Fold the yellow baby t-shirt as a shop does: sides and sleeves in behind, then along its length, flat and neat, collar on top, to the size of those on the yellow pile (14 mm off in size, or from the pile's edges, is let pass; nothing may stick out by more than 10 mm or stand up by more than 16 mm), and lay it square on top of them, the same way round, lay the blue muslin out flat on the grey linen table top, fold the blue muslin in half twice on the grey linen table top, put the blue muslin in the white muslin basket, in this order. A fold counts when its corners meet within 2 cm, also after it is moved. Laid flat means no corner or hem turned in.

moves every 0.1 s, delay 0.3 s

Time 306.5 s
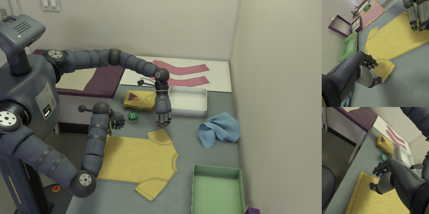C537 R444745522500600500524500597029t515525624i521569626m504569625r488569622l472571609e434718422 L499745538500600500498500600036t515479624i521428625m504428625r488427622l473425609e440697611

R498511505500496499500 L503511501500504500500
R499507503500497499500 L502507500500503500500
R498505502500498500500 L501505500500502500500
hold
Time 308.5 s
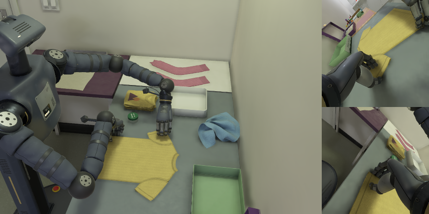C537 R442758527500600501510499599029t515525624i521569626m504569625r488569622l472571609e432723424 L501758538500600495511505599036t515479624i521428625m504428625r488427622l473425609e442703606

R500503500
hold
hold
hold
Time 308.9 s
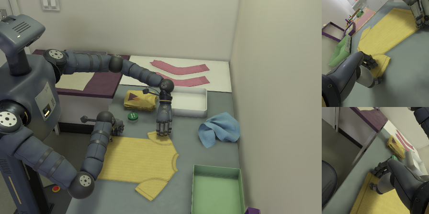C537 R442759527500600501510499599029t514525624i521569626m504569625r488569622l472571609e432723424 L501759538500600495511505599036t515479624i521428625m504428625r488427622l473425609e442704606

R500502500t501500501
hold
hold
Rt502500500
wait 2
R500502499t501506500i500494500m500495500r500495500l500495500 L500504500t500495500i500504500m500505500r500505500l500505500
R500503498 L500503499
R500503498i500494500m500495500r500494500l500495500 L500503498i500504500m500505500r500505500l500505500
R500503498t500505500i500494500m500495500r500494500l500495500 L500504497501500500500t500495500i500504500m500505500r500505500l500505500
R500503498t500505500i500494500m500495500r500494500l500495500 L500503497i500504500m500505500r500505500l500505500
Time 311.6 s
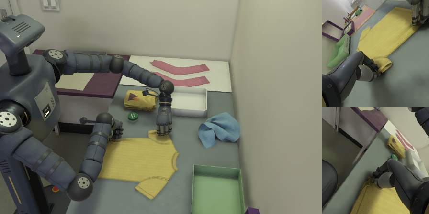C537 R442758524500600501510499599000t513541625i522550626m503552626r487547622l472549609e431723422 L501758535500600498511502599000t515462626i521447626m504449626r488453622l473451609e443703604

Lt506456475i497523488m501512494
hold
hold
hold
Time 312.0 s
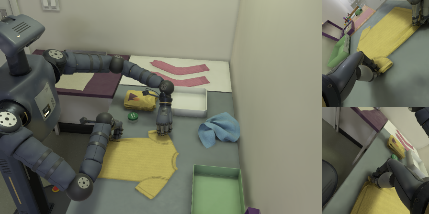C537 R442759525500600501510499599000t512541625i522549625m502552626r487547622l472549609e431723422 L501758535500600498511502599000t515461625i522447626m504450625r488453622l472451609e443703604

Li497525488
L500505500501500500500
R501503499 L500503500
L499501499502500500500m503510495
R501502499501500500500 L499499498503500500500
R500501498 L500495497503500500500t506458476
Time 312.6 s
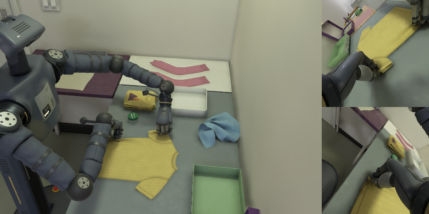C537 R442759525500600501510499599000t512541625i522549625m502552626r487547622l472549609e431723422 L501758535500600498511502599000t515460625i522447626m502451625r488453622l472451609e443703604

R500499497502500500500 L500491495504500499500
R500498497502500500500 L499488492505500499500t506458476m503511494
R500497497503500500500 L498486489505500500500
R499495496503500500500 L498486487506500500500
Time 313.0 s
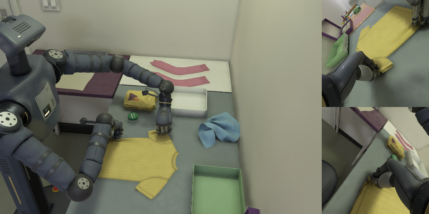C537 R442758524500600502510498599000t512541625i522549625m502552626r487547622l472549609e431723421 L501757534500600502511498599000t515459625i522446627m502452625r488453622l472451609e444702603

R499495495503500500500 L498486484506500499500t505458476
R500496495503500500500 L498486482506500499500
R499496494503500500500 L498488481507500499500i496526487
R499496494503501499500 L497490480507500499500
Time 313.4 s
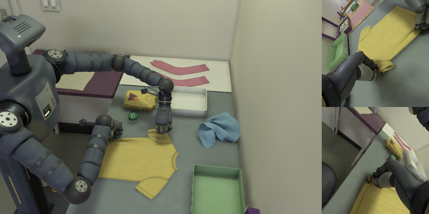C537 R442757523500600506510494599000t512541624i522549625m502553626r487547622l472549609e429724419 L500752530501599510511490599000t516459625i522446627m505451626r488453622l472451609e447699600

R500497493503501499500 L497491478506500499500
R499497493504500500500 L497493477506500499500
R499498493503500500500 L498495476506500499500e512490476
R499498493503500500500 L498496475506500499500
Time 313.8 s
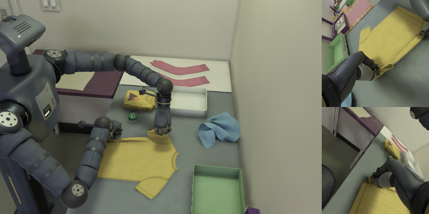C537 R442755521501599510511490599000t512541624i522549625m502553626r487547622l472549609e427724415 L499746522502598520510480597000t516459625i523446627m505450626r488453622l472451609e452695594

R499499493503500500500 L497498476507500499500
R499499493503500500500 L497501476507500499500
R499500493503500500500 L497503476506500499500
R499501493503500499500 L497505478506500499500
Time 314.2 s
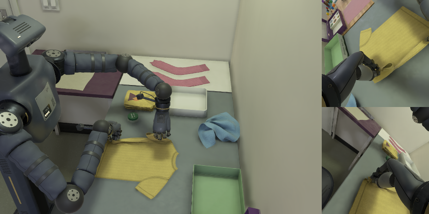C537 R441754518501599515511485598000t512542624i522549625m502553626r487547622l472549609e424724410 L498744512503596529510471595000t516459625i523446627m505450626r488453622l472451609e456691584

R499501493503500499500 L497506479506501499500
R499501494503500500500 L498508479506500499500
R500502495503500500500 L498510481506500499500
R500503495503500500500 L498512483506500499500
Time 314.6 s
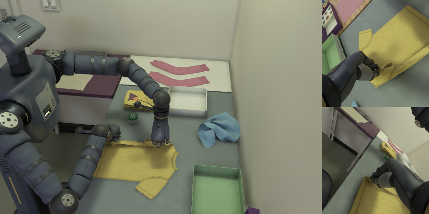C537 R441754515502598520511480597000t512542624i522549625m502553626r487547622l472549609e421724405 L497745502504592539510461592000t516459625i523446627m505450626r488453622l472451609e459690572

R499503495503500500500 L498513486506500499500
R499503496503500500500 L498513488506500499500
R500503497503500500500 L498511490505500499500
R500503498502500500500 L499510493505500500500
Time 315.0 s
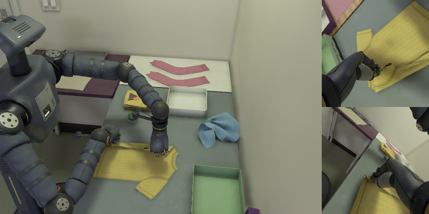C537 R441755512502597524511475596000t512542624i522549625m502553626r487547622l472549609e418725402 L497749494505588547509452587000t516459625i523446627m505450626r488453622l472451609e460690560

R499502499502500500500 L500509496504500500500
R499502499 L499507497
R500502500501500500500 L499505498502500499500
L500504499
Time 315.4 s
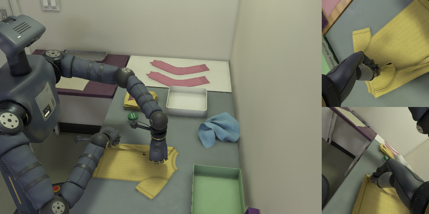C537 R441756511502596528510471595000t512542624i522549625m502553626r487547622l472549609e415725399 L496754490506583555509445583000t516459625i523446627m505450626r488453622l472451609e460692551

Le501496497
hold
hold
hold
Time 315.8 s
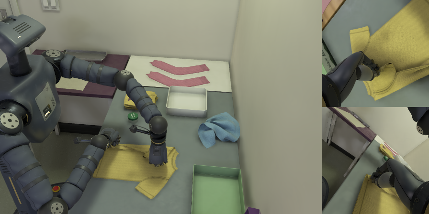C537 R441756511502595530510470595000t512542624i522549625m502553626r487547622l472549609e414726399 L496756489506582557508442581000t516459625i523446627m505450626r488453622l472451609e459693548

hold
Rt509541477 L500499499
R500499501t507531485i498486493m503492496r500504501l499504500 L499498498t503469484i497518492m500506495r499495500l499496501
Rt505507496i499503499m502504498r499514501l499511501 L499497498t500494496i498499499m499492499r500490500l498487501
R500499502t504486500i500516501m501512500r499518500l499517501 L500497498t498514499i498491498m499483500r500481501l499479501
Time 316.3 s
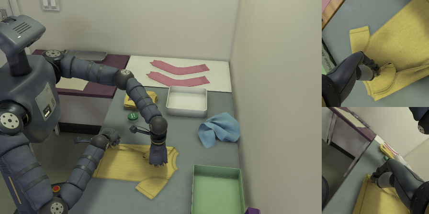C537 R441756511502595530510470595000t512542624i522549625m502553626r487547622l472549609e414726399 L496757489506582557509442581000t516459625i523446627m505450626r488453622l472451609e459691548

R500499502t505482500i501518500m501513499r501513500l500517500 L500498498t498519500i497487499m499486500r500482500l500484500
R500498502t504480501i501517499m501512500r501509499l501510499 L500498498t499521500i498484498m500487500r500488499l501493499
R500498502t501491500i500507499m501505499r501505500l501506499 L500497498t500509500i500492500m500494500r500494499l502496499
R500499502t500498500i500501500m500501500 L499497498t500502500m500497500l501497499
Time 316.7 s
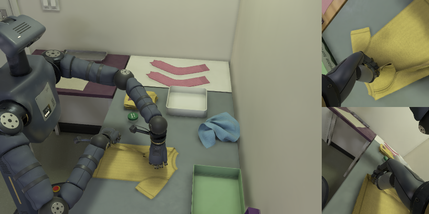C537 R441756512502595530510470595008t514537624i521559626m503561625r487562622l471562610e414726399 L496755488507582557508442581008t515463624i521441625m504438625r487439622l471435611e459691547

R500499502t499502500 L499498499
L499498499i500501500
R500499501 L500499499t500499500
hold
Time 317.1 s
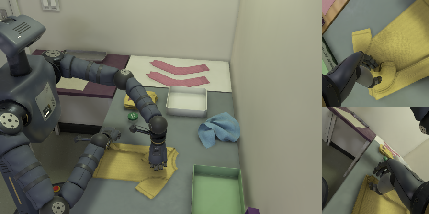C537 R441756512502595530510470595030t516524624i521569625m504569625r488568622l472571609e415726400 L496754487506582557508442581032t515477624i521430625m504430625r487430621l472429609e459690546

hold
hold
L500500500499500501500
R500500500499500500500 L500500500498500501500
R500500501497500500500 L500500501496500500500
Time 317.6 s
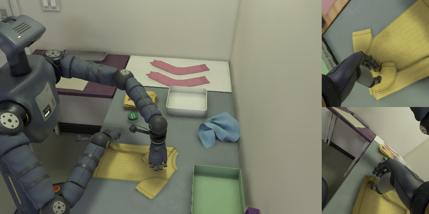C537 R441755513502595530510470595028t515525624i521568625m504568625r488568622l472571609e415726400 L496754487506582557508442581030t515476624i521430625m504430625r487430621l472428609e459690546

R499500502496500500500 L500499501495500500500
R499500502495500500500 L501500501493500501500
R499500501495500500500 L501500501492500501500
R499500502494500501500 L502500502491500501500
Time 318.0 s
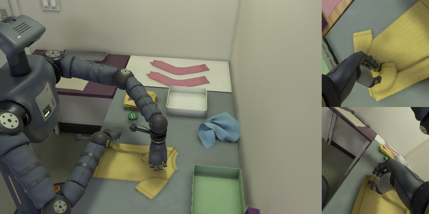C537 R441755513502596527510473596028t515525624i521568625m504568625r488568622l472571609e416726401 L496754487506584554509446584030t515476624i521430625m504430625r487430621l472428609e459691548

R499500502493500501500 L502500501489500501500
R500500502492500500500 L502500501488500502500
R500500502491501500500 L502500502487500502500
R499500502490501501500 L501501502486500502500
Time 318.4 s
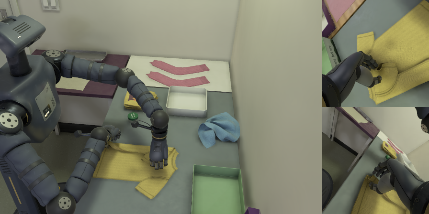C537 R440755513502598519510481598028t515525624i521568625m504568625r488568622l472571609e419725404 L496754486505590543510457590030t515476624i521430625m504430625r487430621l472428609e460693554

R499500502490500501500 L501501501485500502500
R499500503490500501500 L501501501485500502500
R499500502490500501500 L501501501485500502500
R499501501491500501500 L501501501487500501500
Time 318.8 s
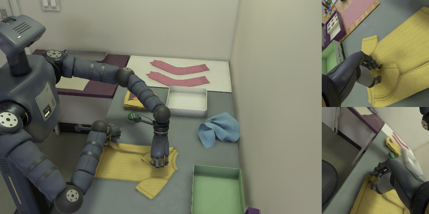C537 R440756513501600505511495599028t515525624i521568625m504568625r488568622l472571609e425723409 L497755486502597523511477597030t515476624i521430625m504430625r487430621l472428609e459698563

R499500499493500501500 L500501499490500501500
R499500495496500500500 L499501495492500501500
R499501491497500500500 L500502492495500501500
R498501489498500501500 L499502489496500501500
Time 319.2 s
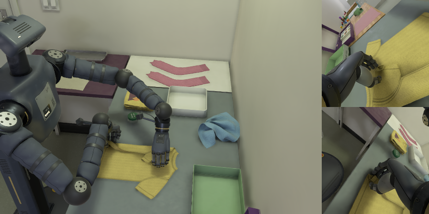C537 R440756514499600491511509599028t515525624i521568625m504568625r488568622l472571609e431720416 L497755486500600502511498599030t515476624i521430625m504430625r487430621l472428609e456704571

R498501488498500501500 L499501488496500500500e500501495
R498501488498500500500 L499501489497500500500
R498500489 L498500489
R498500489 L498500489
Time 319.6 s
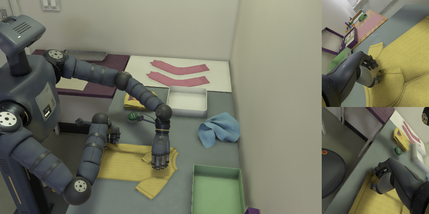C537 R439756509499599487511514598028t515525624i521568625m504568625r488568622l472571609e431719415 L497756481498600494511506599030t515476624i521430625m504430625r487430621l472428609e455707570

R498500489 L499500489
R499500489 L499500488
R499500490 L498499489
R499500490 L498499489
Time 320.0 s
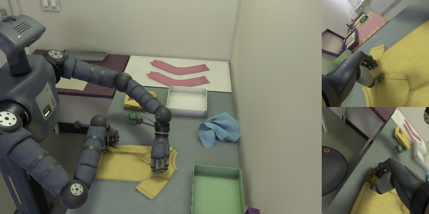C537 R438756504499599485511515598028t515525624i521568625m504568625r488568622l472571609e429718410 L496756477498600492511508599030t515476624i521430625m504430625r487430621l472428609e455707567

R499500490 L499500490
R499500490 L499500491
R498500490 L499500491
R499499490 L499499492
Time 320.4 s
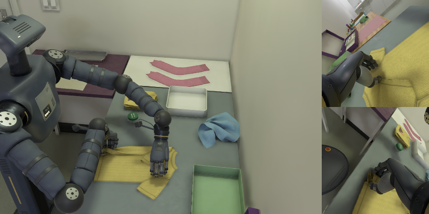C537 R438756500499599485511515598028t515525624i521568625m504568625r488568622l472571609e427717406 L496756472498600492511508599030t515476624i521430625m504430625r487430621l472428609e456707563

R499498491 L499498493
R499497491 L499497493
R499495491 L499495494
R500494491 L499494495
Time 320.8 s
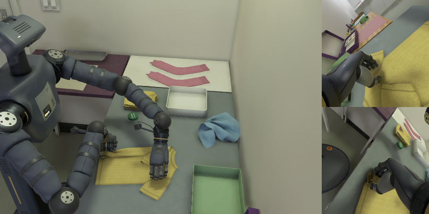C537 R437756495499599485511515598028t515525624i521568625m504568625r488568622l472571609e424716402 L495756468499600492511508599030t515476624i521430625m504430625r487430621l472428609e456707559

R500493492 L499493495
R500493493 L499493496
R500493494 L499493497
R500494495 L498494498
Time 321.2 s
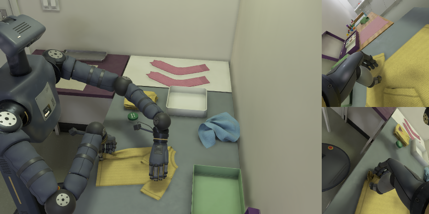C537 R437754491499599485511515598028t515525624i521568625m504568625r488568622l472571609e422714398 L495754465499600492511508599030t515476624i521430625m504430625r487430621l472428609e456706557

R500495495 L499495498
R500495496 L500495499
R500496497 L500496499
R500497498 L499497499
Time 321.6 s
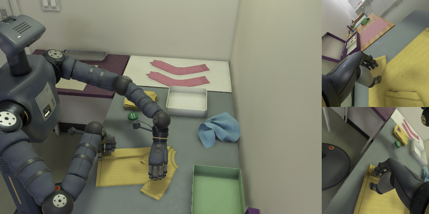C537 R437751489499599485511515598028t515525624i521568625m504568625r488568622l472571609e421712396 L494751464499600492511508599030t515476624i521430625m504430625r487430621l472428609e457705556

R500498499
L500499500
hold
hold
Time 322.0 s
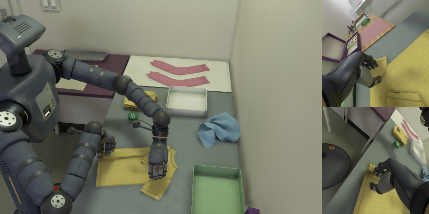C537 R437750487499599485511515598028t515525624i521568625m504568625r488568622l472571609e421711394 L494749463499600492511508599030t515476624i521430625m504430625r487430621l472428609e457704556

hold
R500498495500499500500 L499499503r500504500l500503500
R500496489501498500500 L499498505500499500500t501490498i500505499m500503499
R501494482502498500500 L499496508501498500500t500498500i500503500m500503500r500503500l500503500
R502492476502497500500 L498494511501497500500t501492498i500504499e502494515
R503490469503496500500 L498493514502496500500t502480493i500510497m500506498
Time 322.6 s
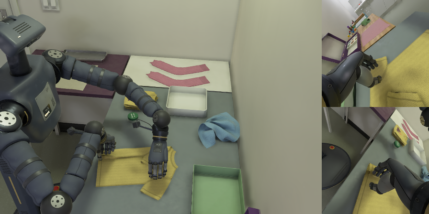C537 R437749487499599485511515598028t515525624i521568625m504568625r488568622l472571609e420711393 L494749464499600492511508599030t515476624i521430625m504430625r487431621l472429609e457704557

R504489464504496501500 L498492516502495500500t500498500i500501500m500501500
R506488459504495501500 L497491517502495500500t500491498i500505499m500503499
R507488456504494500500 L496490517503494500500t498513504i500495502m500498501
R508489457505493500500 L496492516503494500500t499510503
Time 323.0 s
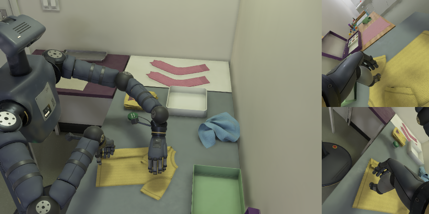C537 R438746476500599489506511599028t515525624i521568625m504568625r488568622l472571609e412706384 L494747469499600494507506600014t516465621i521437624m504434625r487434621l472432609e457702563

R509491459505493500500 L495493514503494500500m500498501
R512494462503495501500 L493495511502495500500
R515497465502497501500 L490497508
R522498467e497492497 L483498506501499500500
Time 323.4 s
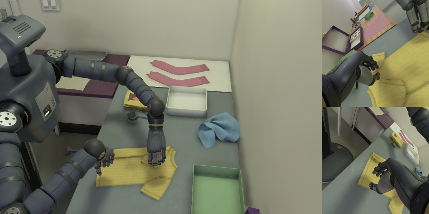C537 R441741458500600496497504600028t515525624i521568625m504568625r488568622l472571609e398699373 L492743476500600497498503600017t515468623i521436625m504435625r487434621l472432609e457700571

R529498468e506495501 L477498504
R534498472 L472498503
R536499477 L468499503
R537499485 L467499501e498497510
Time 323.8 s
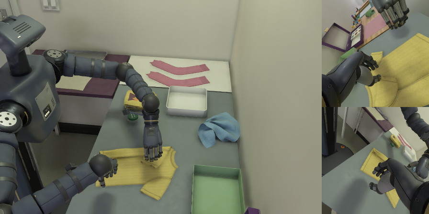C537 R449739442499600500492500600028t515525624i521568625m504568625r488568622l472571609e392695370 L487741480500600500493500600022t515472624i521435625m504434625r487434621l472432609e457698577

R537500492 L467500499
R538503500 L465501493
R540507506 L462504487
R540511510 L460507481
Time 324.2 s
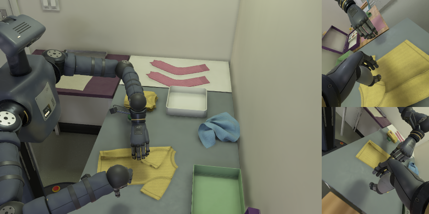C537 R464738432499600500492500600028t515525624i521568625m504568625r488568622l472571609e400696374 L474741481500600500493500600022t515472624i521435625m504434625r487434621l472432609e455698582

R539513512 L462509477
R533515513 L467510476
R526515512 L472510477
R519515511e515502516 L478511479
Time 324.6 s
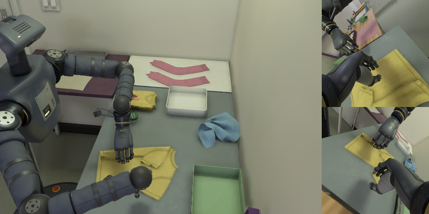C537 R482741433499600500492500600028t515525624i521568625m504568625r488568622l472571609e415700383 L457742476500600500493500600022t515472624i521435625m504434625r487434621l472432609e456700579

R514514510500500499500 L483513481
R510513509501500499500 L487513484
R507512509 L491512486
R505510507 L494511488
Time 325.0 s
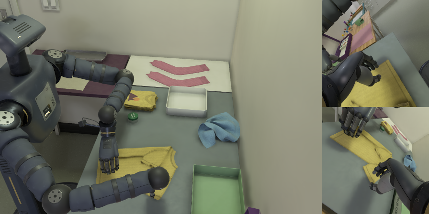C537 R494748439499600500492500600028t515525624i521568625m504568625r488568622l472571609e425701393 L445747465500600500493500600022t515472624i521435625m504434625r487434621l472432609e456705568

R503508506 L496509491
R501506505 L498506493
R500504503 L499504495
R499502501
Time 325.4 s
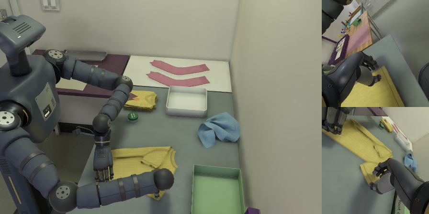C537 R498753442499600501492499600028t515525624i521568625m504568625r488568622l472571609e428703398 L440753459500600500493500600022t515472624i521435625m504434625r487434621l472432609e455709561

L500501500
hold
hold
R500503500 L500503500
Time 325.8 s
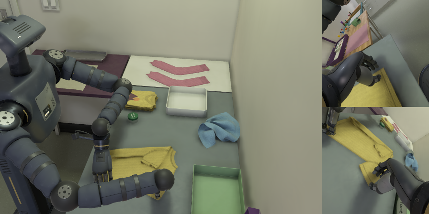C537 R498755444500600501492499600028t515525624i521568625m504568625r488568622l472571609e428704399 L440755456500600500493500600022t515472624i521435625m504434625r487434621l472432609e455710559

R499506500 L500506500
R499507500 L501507500
R499507500 L501506500
L500504500
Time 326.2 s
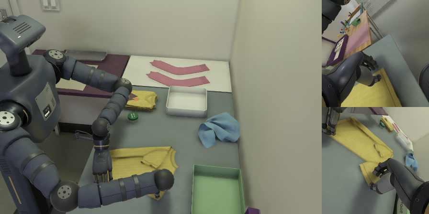C537 R498755444500600501492499600028t515525624i521568625m504568625r488568622l472571609e428705399 L440755457500600500493500600022t515472624i521435625m504434625r487434621l472432609e454711559

R500501500
hold
hold
hold
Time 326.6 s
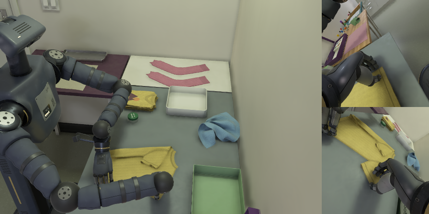C537 R497758444500600501492499600028t515525624i521568625m504568625r488568622l472571609e428706399 L440758457500600500493500600022t515472624i521435625m504434625r487434621l472432609e454712560

R500501500
L500501500
R500502500
hold
L499501500
R500502500
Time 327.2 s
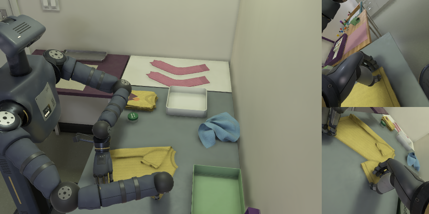C537 R497758444500600501492499600028t515525624i521568625m504568625r488568622l472571609e428706399 L440758456500600500493500600022t515472624i521435625m504434625r487434621l472432609e454712560

L500501500
hold
Lt501501500
hold
hold
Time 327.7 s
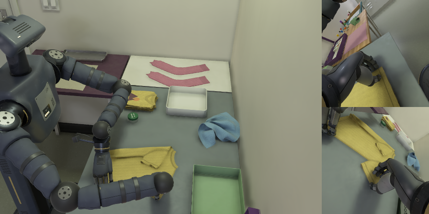C537 R497759444500600501492499600028t515526624i521568625m504568625r488568622l472571609e428706399 L440759457500600500493500600022t515472624i521435625m504434625r487434621l472432609e454712559

hold
Rt500503500i500497500m500496500r500495500l500496500 Lt500497500i500503500m500504500r500504500l500504500
R500502501t500504500i500496500r500494500l500495500 L500501501t500496500i500504500r500505500l500505500
R500502503i500496500m500496500r500494500l500495500 L500501503i500504500m500505500r500505500l500505500
R499503503t500504500i500496500m500496500r500494500l500495500 L500501503t500496500i500504500m500505500r500505500l500505500
R499503503i500496500m500496500r500494500l500495500 L500501503t500497500i500504500m500505500r500505500l500505500
R500503503t500503500i500496500m500496500r500494500l500494500 L500502503t500497500i500504500m500505500r500505500l500505500
R500503504t500503500i500496500m500496500r500494499l501494500 L500503503t500497500i500504500m500505500r500505500l501505500
